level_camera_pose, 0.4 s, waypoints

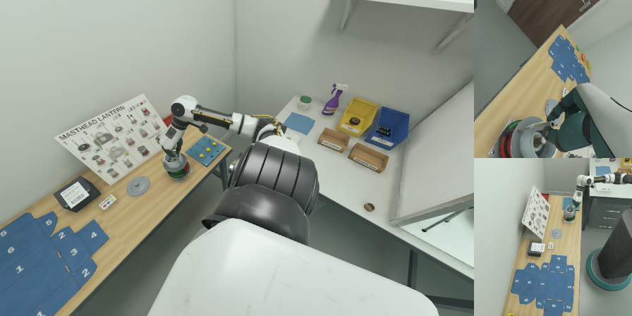R -272 549 421, -20 98 9, -59 -5 -81, 0, tips 15 36 124, 17 57 126, 7 45 63, -10 43 56, -22 42 51. Base. Head -69 54. Camera 1553, 0 81 59, 100 0 0
R432637355480598509441495419000t500500500i500500500m500500500r500500500l500500500 B500500500 E500500

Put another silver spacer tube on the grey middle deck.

R432639355t501510497i501488496r500499500 B500499500 E504497
